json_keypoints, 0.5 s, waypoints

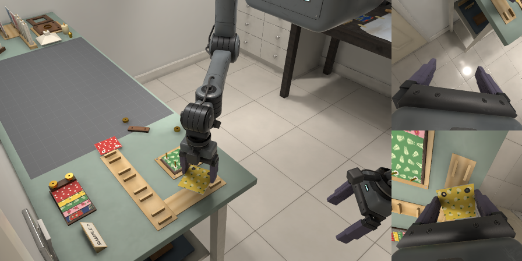R 320 -28 87, 0 0 -100, -48 88 0, 81. L 199 347 173, 36 -32 -88, -69 -73 -1, 94. Base. Camera 730 524 830, -45 -62 -64, -80 60 -2
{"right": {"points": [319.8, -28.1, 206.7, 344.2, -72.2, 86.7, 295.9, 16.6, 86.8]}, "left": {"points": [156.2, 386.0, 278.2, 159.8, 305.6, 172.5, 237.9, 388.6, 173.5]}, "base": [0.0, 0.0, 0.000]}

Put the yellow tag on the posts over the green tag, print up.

{"right": {"points": [310.4, -77.4, 213.4, 356.6, -82.9, 93.4, 264.2, -72.2, 93.4]}, "left": {"points": [156.1, 386.5, 278.4, 159.7, 306.2, 172.7, 237.8, 389.2, 173.7]}, "base": [0.0, -0.1, 0.000]}
